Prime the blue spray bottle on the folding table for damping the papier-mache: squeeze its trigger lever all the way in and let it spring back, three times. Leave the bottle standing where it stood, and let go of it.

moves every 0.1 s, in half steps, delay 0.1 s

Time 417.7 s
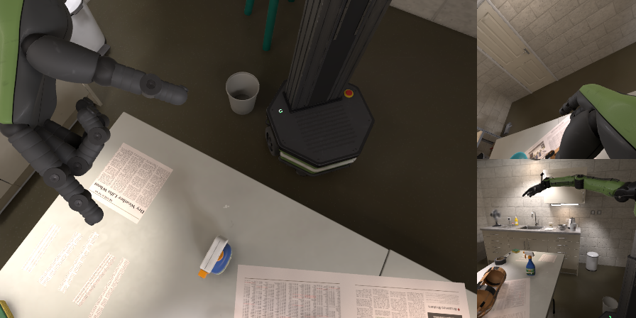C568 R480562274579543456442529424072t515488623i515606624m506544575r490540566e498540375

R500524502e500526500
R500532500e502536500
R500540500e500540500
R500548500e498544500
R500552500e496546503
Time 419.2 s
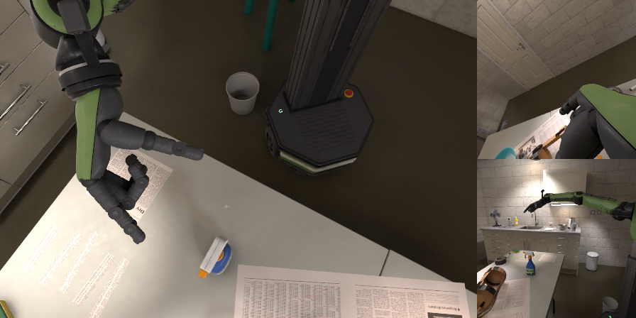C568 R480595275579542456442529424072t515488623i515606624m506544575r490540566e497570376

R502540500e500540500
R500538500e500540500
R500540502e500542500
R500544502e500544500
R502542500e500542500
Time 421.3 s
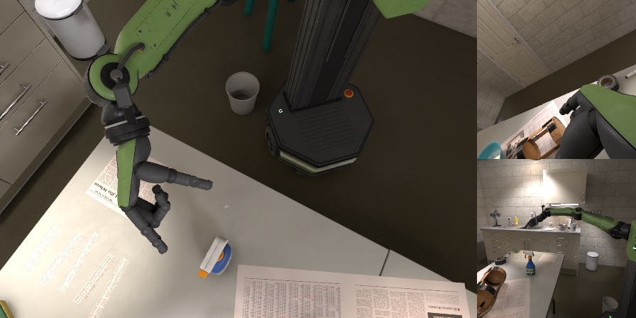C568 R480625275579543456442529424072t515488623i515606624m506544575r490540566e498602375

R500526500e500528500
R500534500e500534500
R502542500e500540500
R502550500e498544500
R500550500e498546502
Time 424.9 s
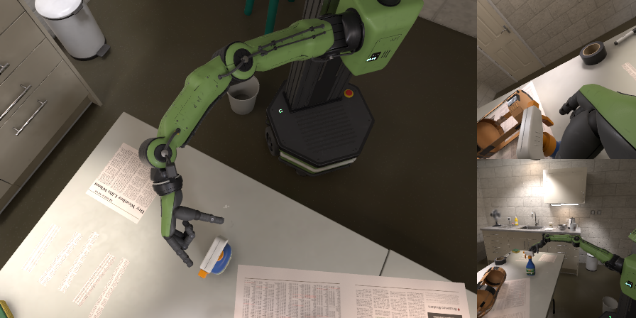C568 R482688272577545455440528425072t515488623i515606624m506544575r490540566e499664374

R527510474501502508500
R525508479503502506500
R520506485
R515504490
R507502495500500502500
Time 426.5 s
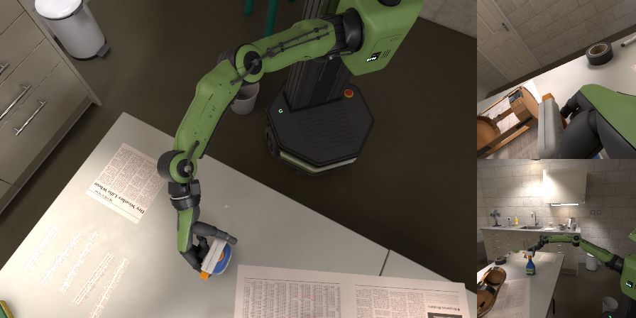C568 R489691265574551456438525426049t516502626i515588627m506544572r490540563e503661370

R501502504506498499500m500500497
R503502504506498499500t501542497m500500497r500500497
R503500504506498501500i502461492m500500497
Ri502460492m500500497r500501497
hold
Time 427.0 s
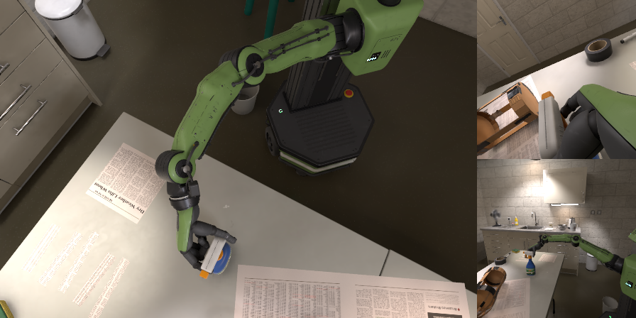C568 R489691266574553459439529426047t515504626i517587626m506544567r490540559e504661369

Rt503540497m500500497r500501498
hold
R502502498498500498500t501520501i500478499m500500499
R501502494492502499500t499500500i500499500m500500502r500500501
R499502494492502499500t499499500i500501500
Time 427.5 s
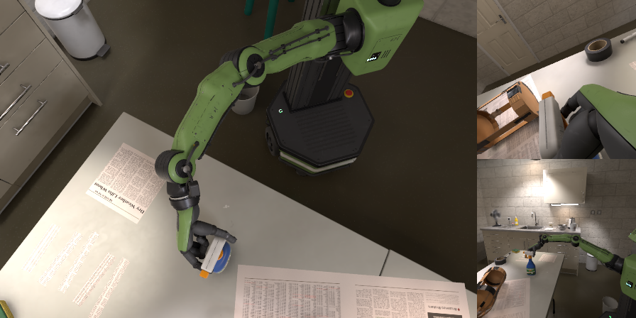C568 R490691266574553459439529426048t515504626i516588626m506544564r490542557e504661369

R499502494494502501500t499499500i501501500
R499504496498502500500t500502501i499497502
R500504498i499496502
Rt499505501i499494501
Rt499508501i499491501
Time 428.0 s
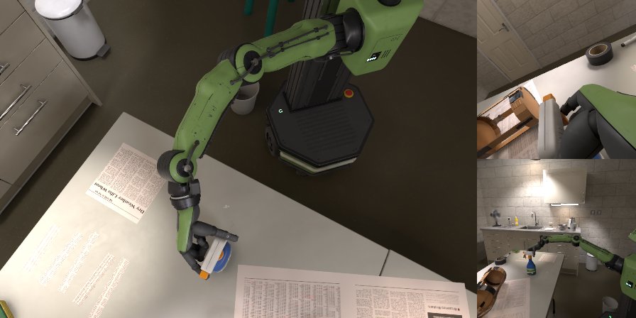C568 R489690265574551455438525426063t515494625i517599626m506544566r490542558e503661371

Rt499509502i499491501
Rt499509502i499492501
Rt499510502i499491501
Rt499512502
Rt498513502i499488502
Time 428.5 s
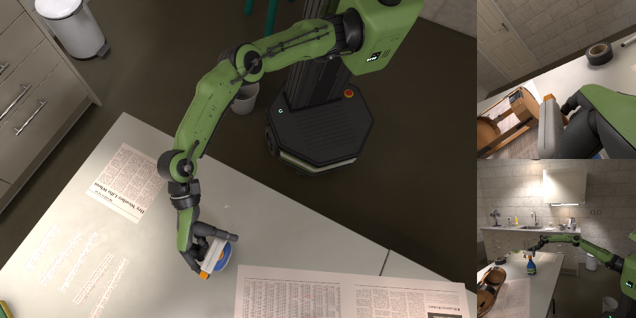C568 R489690265574551455438525426062t515494625i517597626m506544566r490542558e503661370

Rt498512502i499488502
Rt497512502i499487502
Ri499486502
Rt497514502i499485502
Ri500485502
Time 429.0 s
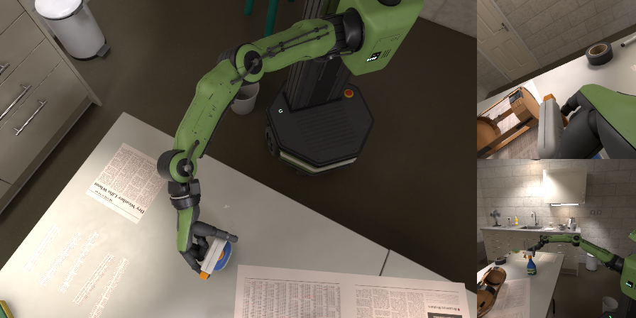C568 R489690265574551455438525426059t515496625i516596626m506544566r490542558e503661370

Rt497515502i500484502
hold
Ri500483501
Rt496513501i501483501
hold
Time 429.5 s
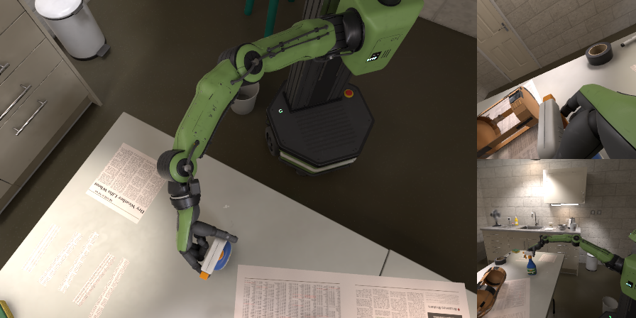C568 R489690265574551455438525426057t515497626i516594627m506544566r490542558e503661370

Rt496512501i501485501
Rt496511501
Rt496510501
Rt496510501i499486501
Rt497510501
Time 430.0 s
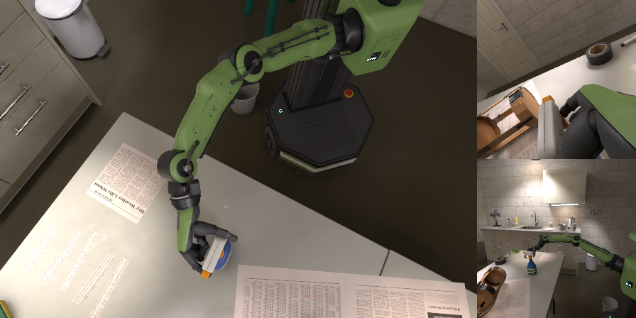C568 R489690265574551455438525426057t513496625i517591627m506544566r490542558e503661370

Rt497510501
Rt498510501i499488501
hold
hold
R500506502500498500500t499506501i499496501m500500501r500499501
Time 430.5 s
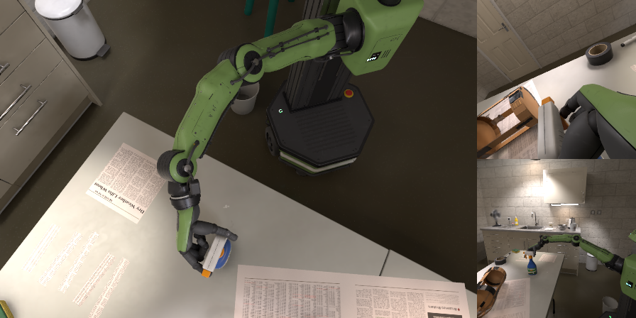C568 R489690265574551455438525426058t512494624i516590627m506544566r490542558e503661370

R501506506500496500500t500503501i499504500m500499505r500499504
R501506510502494500500t501501500i498507499m500500506r500499506
R503506510502494500500t501500500i498508498m500500506r500499506
R503504510500494500500t501500500i498507498r500500504
R501502510500494500500t501500500i498507498m500500502
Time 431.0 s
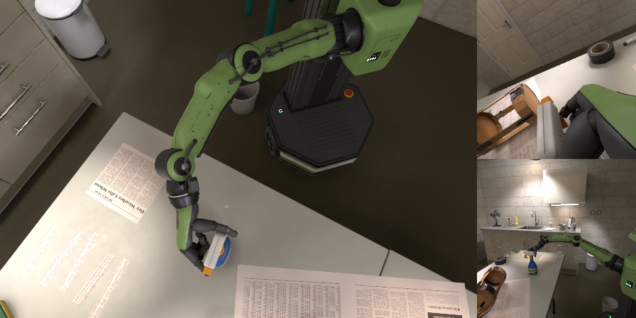C568 R489691267575551458440526424063t513493623i515598626m506544572r490540563e502662371

Rt502500500i500505498m500500501r500500501
Ri501503499
R502498500t502500500
Ri501501500
hold
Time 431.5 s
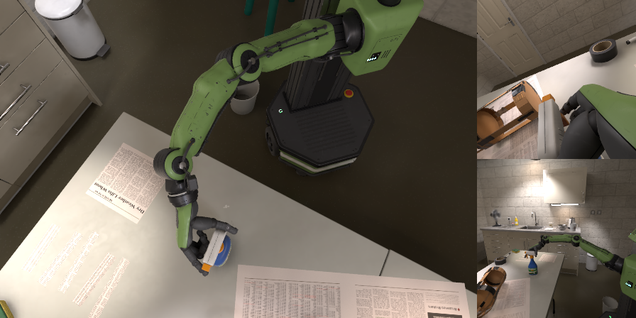C568 R490691268576551460442526422067t515492623i515605624m506544574r490540566e502662372

Rt501499500
Rt501500500
hold
hold
hold
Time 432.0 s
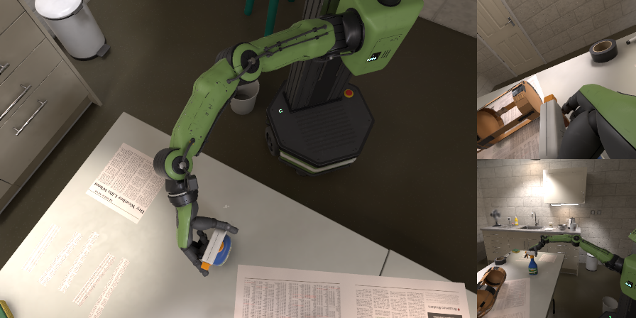C568 R490691268576551460442526422068t516492623i515606624m506544574r490540566e502662372

hold
hold
Rt499500500
hold
hold
hold
hold
Rt500501500
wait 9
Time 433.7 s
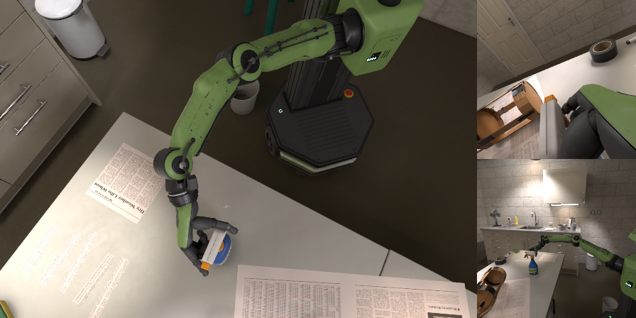C568 R490691268576551460442526422068t516492623i515606624m506544574r490540566e502662372

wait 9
Rm500500501
hold
hold
Rt499501501
hold
Rt499501500
hold
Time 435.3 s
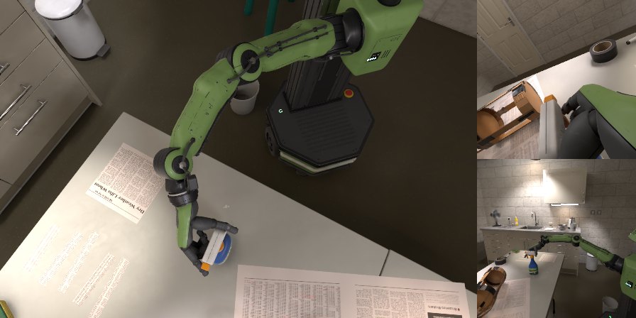C568 R490691268576551460442525422068t515491623i515606624m506544575r490540566e502662372

Rm501500500
hold
Rt500507503i500497501
R501502508500494500500t500506502i500489502
R502502516500490500500t500504501i500489501m499500500
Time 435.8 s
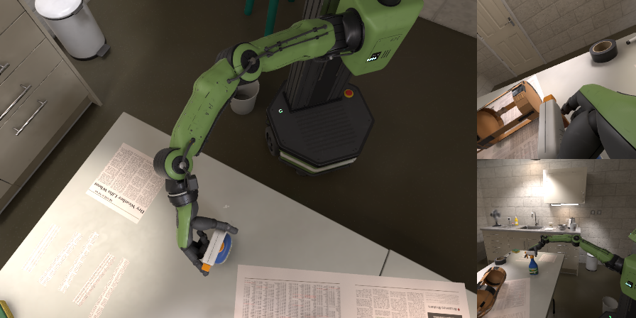C568 R490691269576551461443525422065t515494624i515604624m507544574r490540566e502662372

R500500516502492500500t500499500i500489501
R501500510506494501500t500516502i500488503m499500499r500500499
R503498506506496501500t502537501i501472502m500500497r500500497
R504498503506498501500t503553496i502454497
Rt503546495i503453495m500500497r500500497
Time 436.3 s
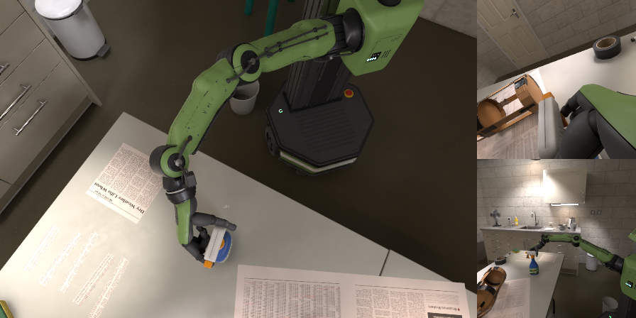C568 R490691272578553467447528420050t516503626i515592627m506544572r490540564e502662372

R502498500502500500500t503541493i504456493m500500497r500500497
Rm500500497
Rm500500497r500500497
Ri502460494m500500497r500501497
hold
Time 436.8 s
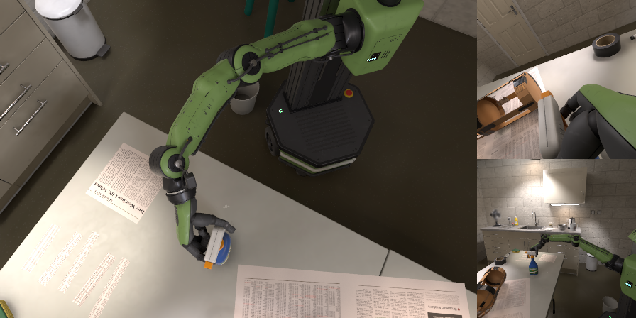C568 R490691272578553468447529420044t515507625i516587627m506544568r490540559e502662371

R500496502m500500497r500501498
R500496502
hold
Rt505540494m500501498r500501499
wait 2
R499494496500502500500
R501494490500506502500
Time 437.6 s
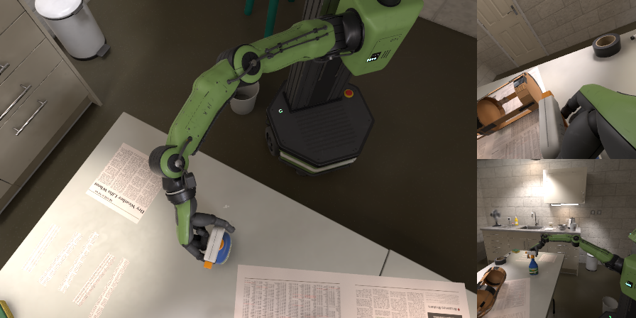C568 R490691272578553468447529420044t514507625i515588627m506545563r490542556e502662371

R500494482498510502500
R501496478496512503500
R501498480498510502500
R500500486498508502500
R499498492
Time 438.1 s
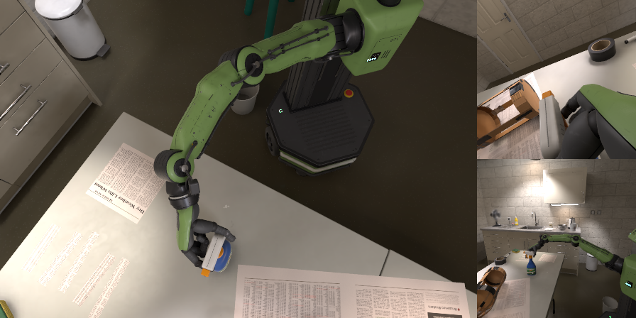C568 R490691267575554461441528424044t515507625i515588627m506545563r490542556e504661369

R500498498500502500500
hold
hold
R500498500496500501500t502520499i501479499
R500498500492500501500t500499500i500499500
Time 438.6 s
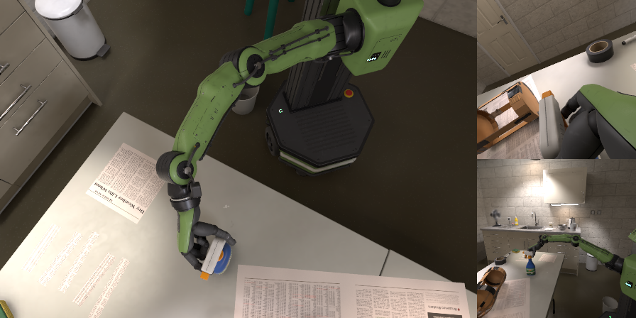C568 R490691266574554459439527426044t515507625i515588627m506545563r490542556e504661369

R500498500490500501500t500499500i500501500
R500498500490500501500t500499500i500501501
R502500500492500501500t501501501i500497502
R502500500492500499500t501495501i500502501m500499503r500499502
Rt501490499i500505499m500500506r500499505
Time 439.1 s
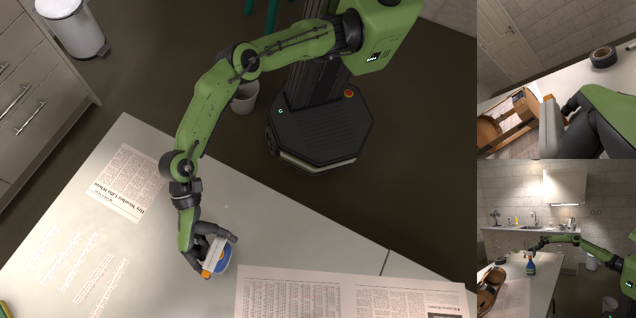C568 R490691265573551455439520423060t515497624i515598626m506545563r490542556e502661372

Rt500491498i500507498m500500506r500498506
Rt500493497i500507497m500500506r500499506
Ri500504499m500499505r500499505
R500500500504500499500t500499500m500499504
R500500500508502499500t500502501m500500503r500500502
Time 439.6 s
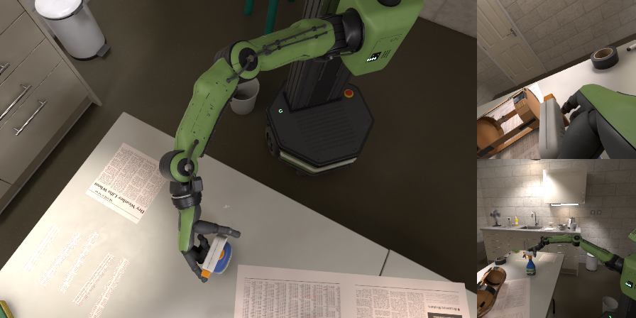C568 R490691265574550454439519423075t515485622i515606623m506544572r490540565e501662373

R500498500510502497500
R500498500508502497500
hold
R500500502502500500500
hold
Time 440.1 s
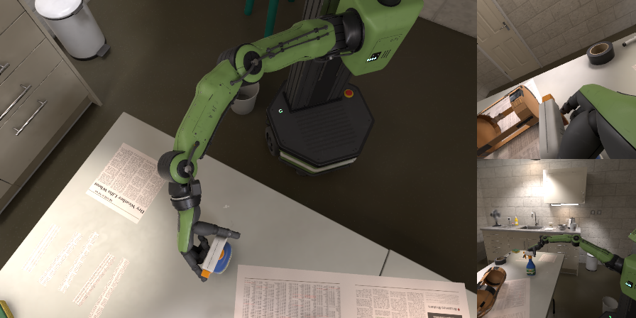C568 R490691265574551456438525425073t515487623i515606623m506544574r490540566e503661371

hold
hold
hold
hold
R500500500
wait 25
R504500501500498500500t500512502i500488502
R506500501t500517502i500482502
R504500501502498502500t500515501i500484501
R504500501504496503500t500506501i500492501
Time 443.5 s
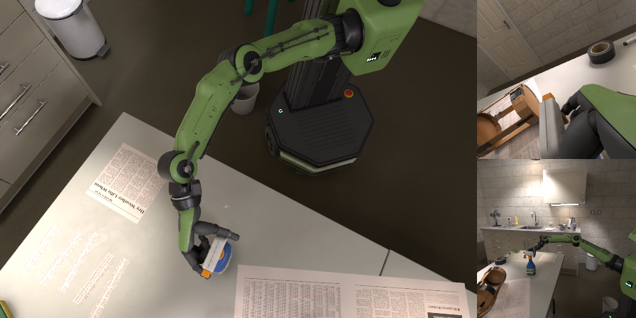C568 R490691265574551457439525425059t515496624i515597625m506544574r490540566e503661371

R504500501504496503500t501523502i501475502m500500498r500500498
Rt502541498i502458498m500500497r500500497
R502500502502498502500t502547495i503453494
Rt501545491i505456490m500500497r500500497
Rm500500497r500500497
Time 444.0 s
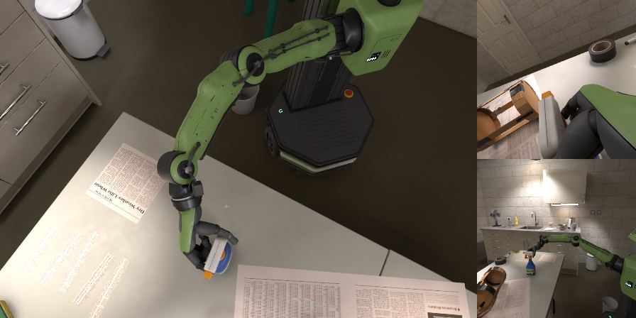C568 R491691266574554461440526424044t517507625i514587626m506544571r490540563e504661369

Rt500540492m500500497
R498498500t499529496i501468495
R498498498496502501500t500509500i499488500m500500501r500500501
R496500497492502499500t501498500i499500500m500500502
R496502499490502499500t501498501i500501501
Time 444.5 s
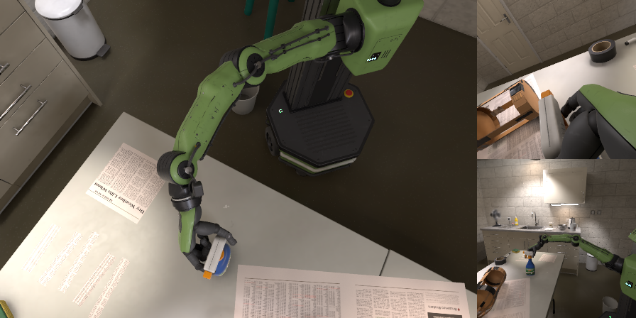C568 R491691266574554460440526424042t516509624i516588626m506544568r490540561e504661369

R498502498492502497500t501499501i500499501
R500502498492502497500t501500501i500497501
R500502498492502497500t499491500i499505500m500500502r500500502
R500502498496502499500t497486498i498510498m500500503r500500503
Rt497486496i498509497m500500503r500500503
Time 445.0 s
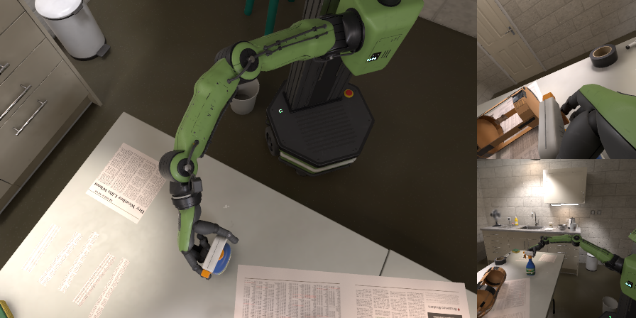C568 R490691265574549454439521424058t518498625i517599625m506544570r490540562e501662373

Rt498493498i498506497m500500502r500500502
Rt499499500i499502499m500500502r500500502
Rt500502501i500502499m500500502r500500501
R500500500i501501500m500500502
R498496502
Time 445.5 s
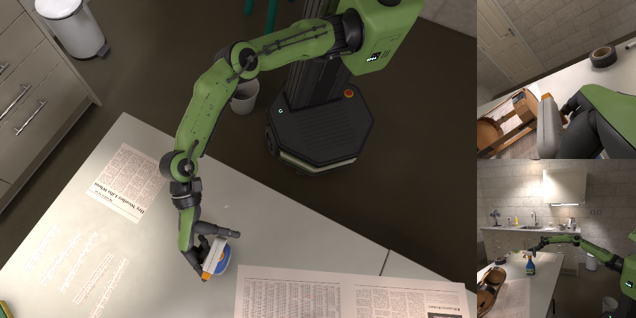C568 R490691265574549454438520424073t515486622i515604624m506544574r490540566e501662373

R495494507500498500500
R491496509500498498500
R487500512
R480500519497496496500m500500499
R475500527497494496500
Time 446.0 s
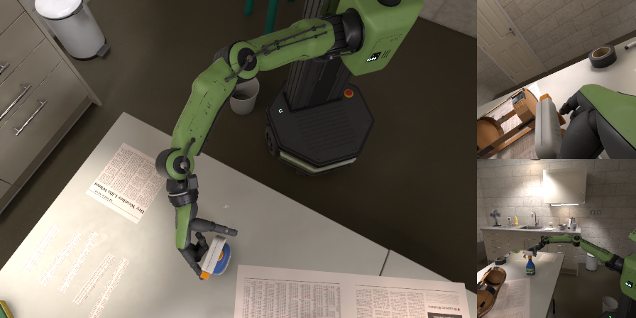C568 R488691267575548454439521423072t515488623i516606624m506544575r490540566e500663374

R471496538497492494500
R466492547495490495500
R459480554495490495500
R455470556497492494500
R462470549499494496500
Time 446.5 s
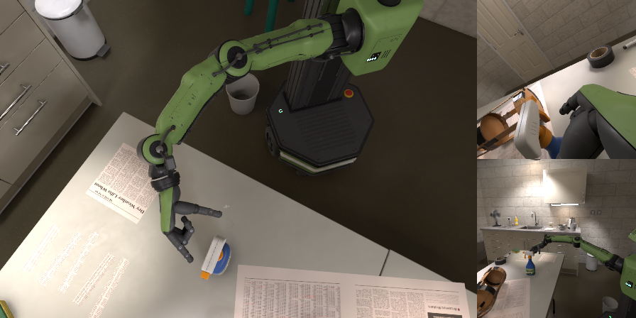C568 R479689278580543459447521418072t515488623i516606624m506544574r490540566e495667378

R473476538
R485488522500498500500
hold
hold
hold
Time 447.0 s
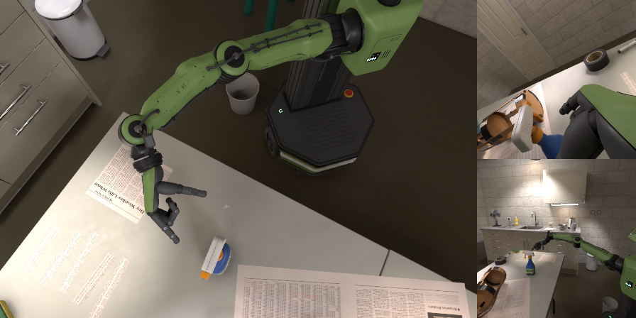C568 R473684286582542461449521416072t515488623i516606624m506544574r490540566e494669379

hold
hold
hold
hold
hold
